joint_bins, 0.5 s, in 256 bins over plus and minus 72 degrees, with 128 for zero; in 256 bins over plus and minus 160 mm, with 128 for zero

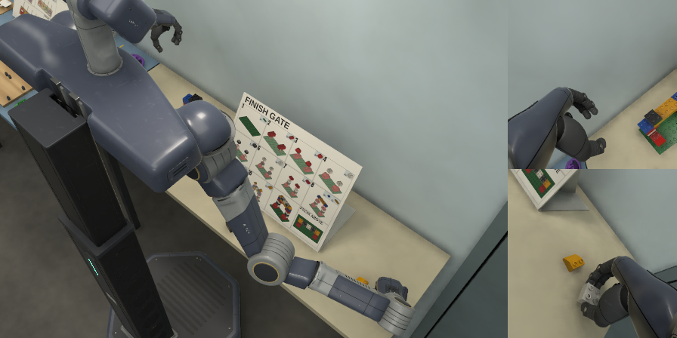R joints 86 41 -25 37 54 -83 -104, 284 -607 24, 0 0 -100, 90 44 0, 26, tips 15 27 124, 23 68 125, 6 68 125, -10 40 59, -21 40 54. L joints 76 40 -53 123 46 -101 3, 406 316 311, 0 0 -100, -100 9 0, 41, tips 15 -19 124, 24 -75 125, 6 -75 125, -10 -40 66, -21 -39 60. Torso joints 684. Base. Camera -324 -727 1328, 44 41 -80, 68 -73 -1

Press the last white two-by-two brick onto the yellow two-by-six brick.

131 114 126 168 122 112 152 29 128 128 128 128 128 128 128 128 128 127 129 126 128 129 127 128 128 128 128 128 128 128 110 128 128 128 128 128 128 128 128 128 128 128 128 128 128 128 128 128 128 128
